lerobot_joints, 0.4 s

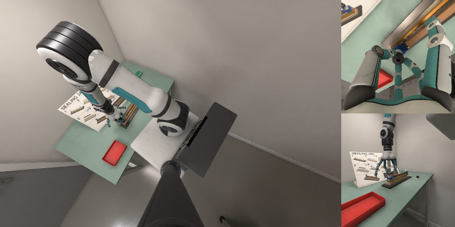R joints -20 39 122 0 19 -164, 453 143 100, -1 0 -100, -100 -6 1, 25, tips 0 -20 146, 89 -29 145, 12 17 146, -12 17 145, -88 -28 145. Torso joints 857. Base. Camera -25 143 927, 21 -29 -93, -81 -59 0
{"j1.pos": -19.9, "j2.pos": 39.1, "j3.pos": 122.4, "j4.pos": 0.2, "j5.pos": 18.8, "j6.pos": -163.9, "grip.pos": 16, "thumb_x.pos": 0.0, "thumb_y.pos": -20.2, "thumb_z.pos": 146.0, "index_x.pos": 89.2, "index_y.pos": -28.8, "index_z.pos": 145.3, "middle_x.pos": 12.1, "middle_y.pos": 16.7, "middle_z.pos": 146.5, "ring_x.pos": -11.5, "ring_y.pos": 17.1, "ring_z.pos": 145.0, "little_x.pos": -88.4, "little_y.pos": -28.5, "little_z.pos": 144.8, "t1.pos": 857.2, "forward.pos": 0.0, "left.pos": 0.0, "turn_left.pos": 0.0}

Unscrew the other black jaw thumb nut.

{"j1.pos": -19.9, "j2.pos": 39.1, "j3.pos": 122.5, "j4.pos": 0.5, "j5.pos": 18.4, "j6.pos": -169.2, "grip.pos": 7, "thumb_x.pos": 0.0, "thumb_y.pos": -18.7, "thumb_z.pos": 145.0, "index_x.pos": 89.6, "index_y.pos": -29.0, "index_z.pos": 144.8, "middle_x.pos": 11.3, "middle_y.pos": 15.4, "middle_z.pos": 146.1, "ring_x.pos": -11.8, "ring_y.pos": 16.9, "ring_z.pos": 144.9, "little_x.pos": -88.5, "little_y.pos": -28.4, "little_z.pos": 144.7, "t1.pos": 857.2, "forward.pos": -0.1, "left.pos": 0.0, "turn_left.pos": 0.0}
